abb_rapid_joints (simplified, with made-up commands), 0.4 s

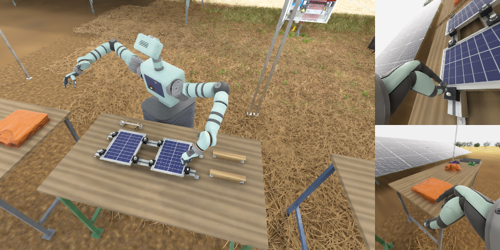R joints 121 118 -119 111 -112 32 -101, 517 -471 191, 49 50 -71, 71 -70 0, 35, tips 13 7 105, 13 71 105, 5 36 62. L joints 57 125 -80 97 -29 46 96, 381 560 109, 5 -3 -100, -91 41 -6, 3, tips 15 -27 105, 13 -47 106, 6 -38 53. Torso joints 205. Base. Camera 821 941 966, -54 -47 -70, -67 74 3
T_ROB_R: MoveAbsJ [120.6,118.4,-119.2,111.0,-111.9,31.8,-100.6], v10, fine, tool0;
T_ROB_R: g_MoveTo 34.6;
T_ROB_R: Set_thumb [13.1,6.6,104.6];
T_ROB_R: Set_index [13.2,71.2,105.5];
T_ROB_R: Set_middle [5.4,36.4,61.9];
T_ROB_L: MoveAbsJ [57.1,124.6,-80.4,97.0,-29.1,45.9,95.6], v10, fine, tool0;
T_ROB_L: g_MoveTo 3.0;
T_ROB_L: Set_thumb [14.6,-27.1,104.9];
T_ROB_L: Set_index [13.4,-47.5,105.5];
T_ROB_L: Set_middle [5.7,-37.8,53.1];
Set_torso [205.2];
Set_base [0.0,0.0,0.0];

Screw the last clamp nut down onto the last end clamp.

T_ROB_R: MoveAbsJ [120.6,118.4,-119.2,111.0,-112.0,31.8,-100.5], v10, fine, tool0;
T_ROB_R: g_MoveTo 34.8;
T_ROB_R: Set_index [13.2,71.6,105.5];
T_ROB_R: Set_middle [5.4,36.7,62.0];
T_ROB_L: MoveAbsJ [55.4,125.4,-80.0,97.1,-28.1,40.7,102.0], v40, fine, tool0;
T_ROB_L: g_MoveTo 0.0;
T_ROB_L: Set_thumb [14.6,-40.1,100.9];
T_ROB_L: Set_index [15.8,-35.6,101.7];
T_ROB_L: Set_middle [5.7,-37.8,52.9];
Set_base [0.0,-0.1,0.0];
